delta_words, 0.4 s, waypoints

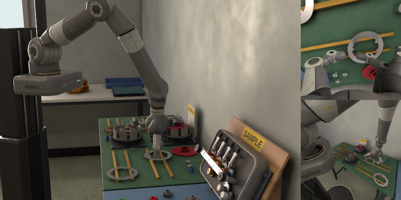R 28 555 1440, 0 100 4, 7 -4 100, 26, tips 0 -26 158, 30 125 157, 0 24 160, -30 125 157. Base. Camera 594, 0 22 98, 100 1 0

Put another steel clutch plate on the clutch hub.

R down 30 away 3 tipaway 0 open 1t500500500i500500501m500500500r500500501
